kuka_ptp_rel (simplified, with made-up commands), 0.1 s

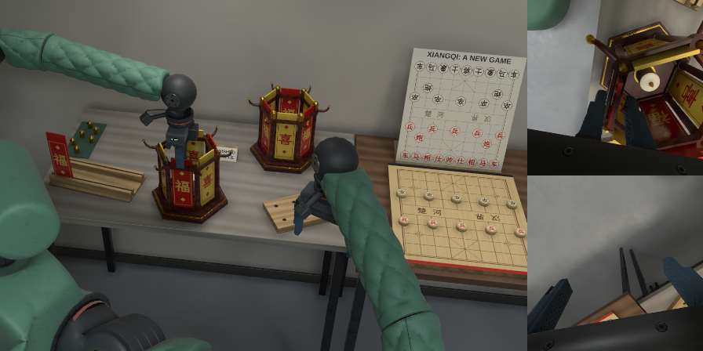R joints 150 79 -121 127 -64 106 -131, 499 -434 299, 0 0 -100, 0 100 0, 110. L joints 119 35 -106 114 112 -82 7, 658 52 197, 0 0 -100, 92 39 0, 22. Torso joints 461. Base. Camera -432 -790 1256, 68 37 -63, 51 -86 4

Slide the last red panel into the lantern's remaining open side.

L: PTP_REL {A1 0.48, A2 0.16, A3 0.63, A4 -0.25, A5 0.70, A6 -0.84, A7 -0.21}
